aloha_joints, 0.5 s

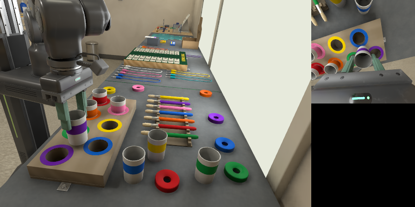R joints 34 40 97 1 43 -34, 400 -301 119, 1 1 -100, 0 -100 -1, 50. Torso joints 458. Camera 693 -635 382, -23 86 -46, 95 30 7
[0.585, 0.696, 1.689, 0.015, 0.752, -0.597, 0.46, 0.458]

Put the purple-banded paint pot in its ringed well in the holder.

[0.701, 0.726, 1.628, -0.003, 0.782, -0.701, 0.43, 0.458]
